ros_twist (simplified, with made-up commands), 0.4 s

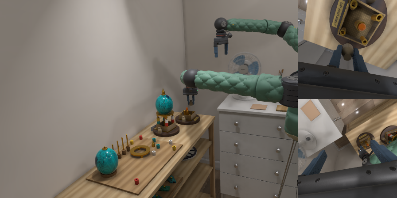R 727 -146 1329, 0 0 -100, 0 100 0, 110. L 952 -58 947, -1 0 -100, 88 48 -1, 27. Base. Camera -372 1497 1644, 73 -62 -30, -67 -74 -9

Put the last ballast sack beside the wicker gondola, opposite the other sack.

right_twist: {linear: {x: 0.000, y: 0.001, z: 0.000}, angular: {x: 0.00, y: 0.00, z: 0.00}}
right_gripper: {position: 0.110}
left_twist: {linear: {x: 0.038, y: -0.031, z: -0.127}, angular: {x: 0.00, y: 0.00, z: 0.00}}
left_gripper: {position: 0.019}
cmd_vel: {linear: {x: 0.000, y: 0.000}, angular: {z: 0.000}}
